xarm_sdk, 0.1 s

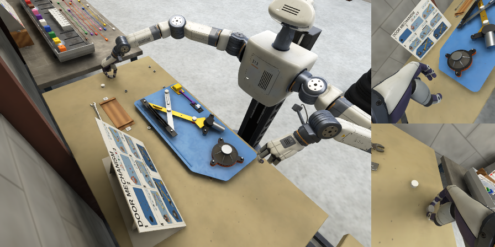R 627 -673 15, 0 0 -100, 86 -51 0, 8, tips 15 31 124, 16 62 126, 7 44 64, -9 41 57, -21 40 52. L 421 299 162, 0 -1 -100, -91 42 0, 47, tips 15 -16 124, 24 -78 125, 6 -78 125, -10 -41 66, -21 -39 60. Base. Camera 946 386 826, -43 -47 -77, -78 62 6
right.set_servo_cartesian([627.0, -673.3, 15.4, -179.9, 0.3, 59.4])
right.set_gripper_position(68)
right.move_thumb(15.1, 30.6, 124.4)
right.move_index(15.6, 62.2, 125.8)
right.move_middle(6.6, 44.2, 64.3)
right.move_ring(-9.4, 40.9, 57.4)
right.move_little(-21.3, 40.3, 52.2)
left.set_servo_cartesian([420.9, 299.3, 162.3, -179.8, -0.3, -115.1])
left.set_gripper_position(412)
left.move_thumb(15.3, -16.1, 124.4)
left.move_index(23.9, -77.6, 125.3)
left.move_middle(6.3, -77.6, 125.3)
left.move_ring(-9.8, -40.6, 65.8)
left.move_little(-21.1, -38.8, 60.0)
base.move(0.0, 0.0, 0.0)

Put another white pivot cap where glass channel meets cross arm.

right.set_servo_cartesian([627.7, -673.4, 25.9, -179.8, 0.3, 59.5])
right.set_gripper_position(0)
right.move_thumb(16.6, 43.1, 120.9)
right.move_index(17.3, 50.6, 122.3)
right.move_middle(6.6, 45.2, 62.8)
right.move_ring(-9.9, 41.3, 57.0)
right.move_little(-21.2, 40.9, 51.5)
left.set_servo_cartesian([421.3, 299.0, 162.2, -179.9, -0.3, -115.1])
left.set_gripper_position(410)
left.move_thumb(15.4, -16.2, 124.4)
left.move_index(23.9, -77.5, 125.3)
left.move_middle(6.4, -77.5, 125.3)
left.move_ring(-9.8, -40.7, 65.8)
left.move_little(-20.9, -38.7, 60.0)
base.move(0.0, 0.2, 0.0)
